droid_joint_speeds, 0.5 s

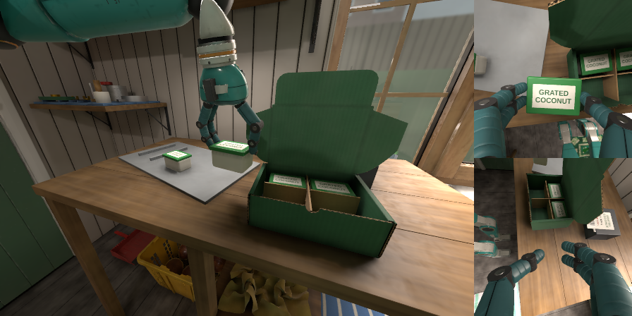R joints 47 62 -5 111 92 -90 45, 477 -230 201, 20 54 -82, 98 -7 19, 25, tips 0 -22 145, 12 21 147, -12 21 147. L joints 84 63 -59 117 -105 88 -26, 488 167 146, 25 -2 -97, -12 -99 -1, 79, tips 0 49 146, 12 -47 147, -12 -47 147. Torso joints 446. Base. Head 22 22. Camera 191 35 244, 86 35 -37, 37 -93 0

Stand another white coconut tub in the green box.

[0.01, 0.01, 0.01, 0.01, 0.00, 0.00, 0.01, 0.80, 0.000, 0.000, 0.000, 0.000, 0.000, 0.000, 0.000, 0.000, 0.000, 0.27, -0.62, -0.17, -0.20, -0.11, 0.19, 0.59, 0.49, 0.000, 0.000, 0.000, 0.000, 0.000, 0.000, 0.000, 0.000, 0.000, -0.002, 0.000, 0.000, 0.000, 0.00, 0.00]
